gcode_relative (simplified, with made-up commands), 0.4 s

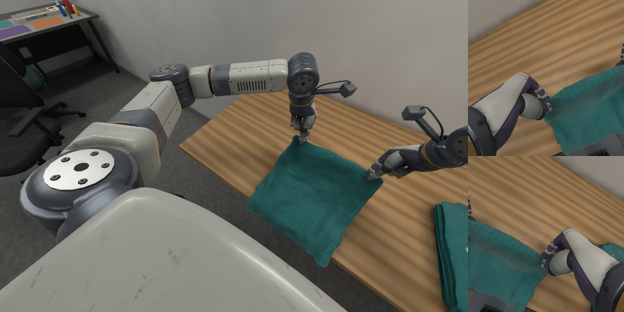R 538 -98 175, -41 25 -88, 91 2 -42, 0, tips 13 37 124, 17 54 125, 7 45 63, -10 43 56, -22 42 51. L 535 106 174, -40 -26 -88, -91 -1 42, 0, tips 17 -38 124, 17 -54 124, 7 -45 62, -10 -43 56, -22 -41 51. Base. Head 39 54. Camera 107 46 609, 46 37 -81, 63 -78 0

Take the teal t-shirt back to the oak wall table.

T1 G91 G1 X33.7 Y0.2 Z-32.4 A0.1 B-0.4 C0.1 S0.0
T2 G91 G1 X33.6 Y-0.1 Z-32.4 A-0.1 B-0.4 C0.0 S0.0
